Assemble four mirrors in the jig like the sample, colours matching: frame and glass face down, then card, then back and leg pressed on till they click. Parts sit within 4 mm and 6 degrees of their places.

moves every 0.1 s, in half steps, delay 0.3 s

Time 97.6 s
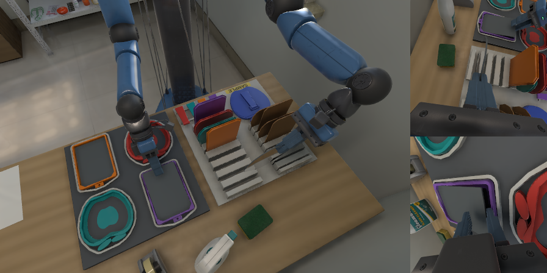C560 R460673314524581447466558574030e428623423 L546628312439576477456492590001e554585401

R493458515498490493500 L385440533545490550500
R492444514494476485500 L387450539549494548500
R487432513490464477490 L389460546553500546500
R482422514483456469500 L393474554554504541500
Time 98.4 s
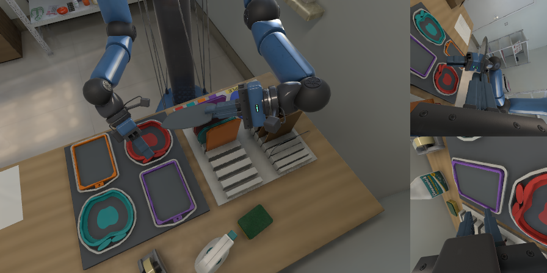C560 R455654321555568451459573555020e425624429 L498606328403523501480416551001e541595405

R487408527457460464500 L492500507
R494412531455462466500
R501416531455462466500
R512422534455462466500
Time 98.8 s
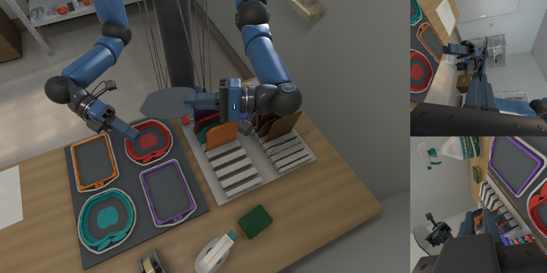C560 R450633327585535461469594517020e421624427 L488606334401511507492406534001e536600409

R520430533459466468500
R523446525468472476500
R519464517481480483500
R510484510492490491500
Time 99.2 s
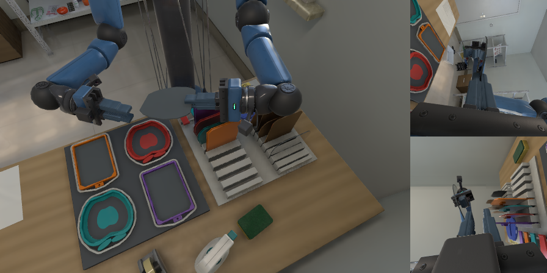C560 R451615334598502480494597478020e418623422 L488606334401511507492406534001e536600409

R503496502497498498500
L499498502
hold
hold
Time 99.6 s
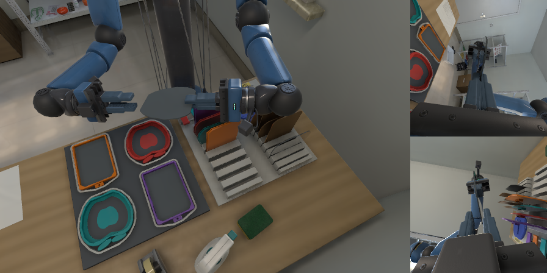C560 R455609337599490493507594466020e418622418 L488606334401511507492406534001e536600409

hold
R502500501 L500500500
hold
Re500486500 Le501484498
R499500502e500476500 Le501474498
R499502502e500470500 L500500503499500502500e501468498
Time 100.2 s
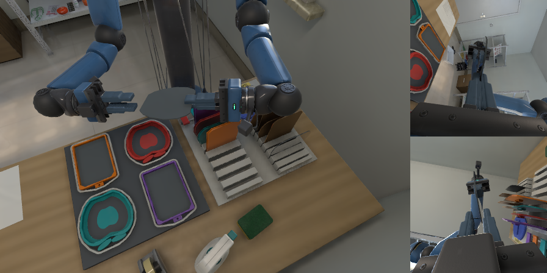C560 R455609337599490493507594466020e418622418 L488606334401511507492406534001e536600409

Re500468500 L500502503e500466497
Re500464500 Le501460496
Re498462499 Le500458493
Re500460497 Le500454493
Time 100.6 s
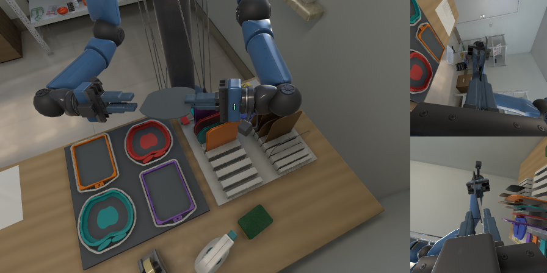C560 R455609337599490493507594466020e418618418 L488606334401510507493406534001e536596409

Re498460496 Le500450490
Re499460494 Le501450488
Re499464494 Le503452487
R500498500e499468494 Le503456487
